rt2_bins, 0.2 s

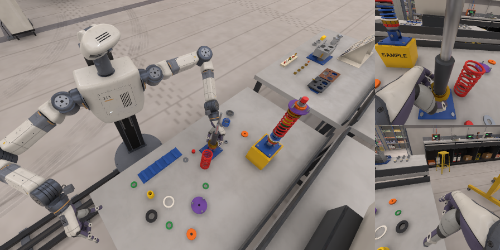R 594 -272 195, 20 57 -80, 94 -34 0, 72, tips 15 -12 123, 15 106 124, 6 43 74, -10 40 66, -21 39 60. L 477 396 93, 29 -57 -77, -89 -45 0, 34, tips 16 -13 124, 15 -81 125, 6 -43 66, -10 -41 58, -21 -40 53. Base. Camera 852 -33 987, -51 32 -80, 51 86 3

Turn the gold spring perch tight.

0 128 128 128 128 128 128 64 128 128 128 128 128 128 128 128 128 128 128 128 128 128 128 128 129 128 128 128 117 203 128 128 128 128 128 128 128 128 128 128 128 128 128 128 128 128 128 128
